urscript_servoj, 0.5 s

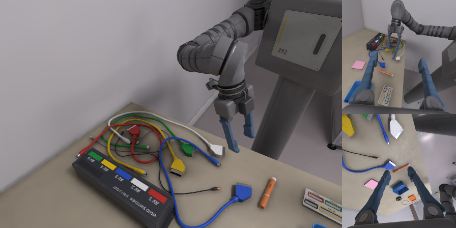R joints 71 5 -64 86 -141 128 118, 454 102 182, -23 23 -95, -97 -10 22, 53. L joints -4 32 58 135 -103 125 -64, 302 318 332, 45 -84 -29, -86 -49 10, 124. Camera 827 320 579, -41 -67 -62, -85 53 -1
servoj([1.2311, 0.0865, -1.1143, 1.5074, -2.4582, 2.2345, 2.0553]) # right
rq_move(146) # right
servoj([-0.0756, 0.5581, 1.0190, 2.3644, -1.7970, 2.1751, -1.1224]) # left
rq_move(0) # left

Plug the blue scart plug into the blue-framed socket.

servoj([1.3290, -0.2186, -1.3369, 1.0190, -2.5102, 2.2343, 2.6339]) # right
servoj([-0.0758, 0.5569, 1.0200, 2.3641, -1.7965, 2.1750, -1.1232]) # left
